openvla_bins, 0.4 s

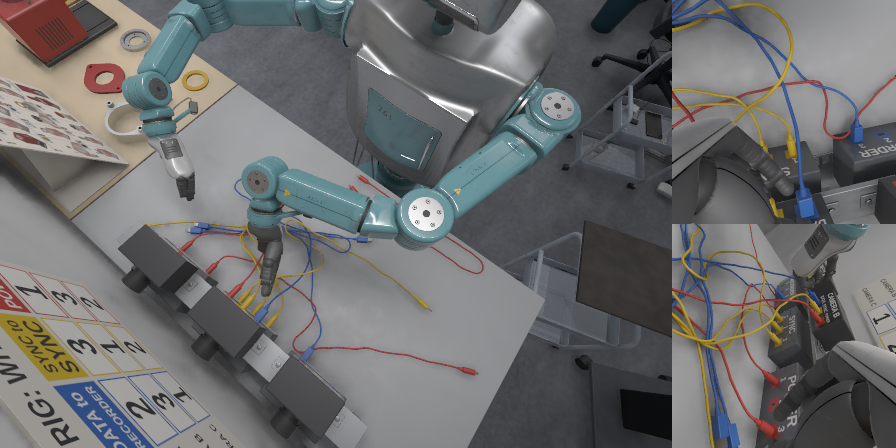R -356 -78 756, -22 60 77, 53 74 -42, 10, tips 15 29 124, 15 65 125, 6 43 74. L -137 129 631, -9 97 -21, 10 -20 -97, 14, tips 15 -27 124, 15 -67 125, 6 -44 77. Base. Camera 809, 4 -37 -93

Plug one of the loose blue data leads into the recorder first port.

109 167 143 155 195 179 29 128 128 128 128 128 128 128 128 128 186 97 107 202 79 157 35 128 128 128 128 128 128 128 128 126 128 128 128
